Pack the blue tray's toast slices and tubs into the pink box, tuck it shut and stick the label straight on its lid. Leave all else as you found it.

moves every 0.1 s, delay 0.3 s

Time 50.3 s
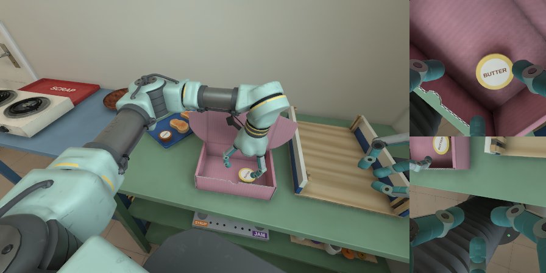C541 R585570302462589523565544438031t500476647i520512647m480512647e637536228 L525606339494599508539494592075t500546646i539478647m460477647e459553347 E528542

L435497513497494499500
L436498513497494499500
L437497515498494499500
L438497517498495499500
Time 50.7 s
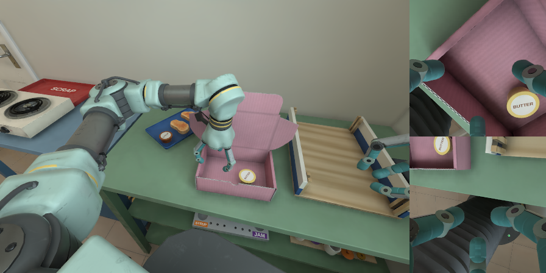C541 R586571302462590523565544438031t500476647i520512647m480512647e638537227 L503605344496600505533496594075t500546646i539478647m460477647e435555345 E528542

L441500521497495499500
L445502527497495499500
L453505537497494499500
L460507545496494500500
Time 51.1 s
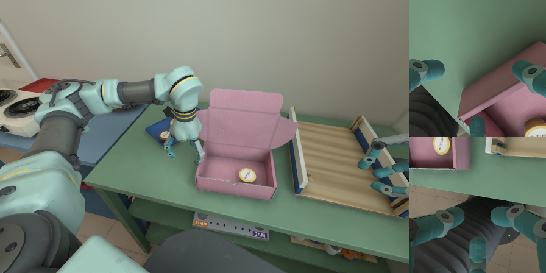C541 R586570302462590523565544438031t500476647i520512647m480512647e638536228 L480605350498600502526499596075t500546646i539478647m460477647e412554337 E528542

L467508552496494500500
L473507556496494500500
L477506558496495501500
L480506557496495501500
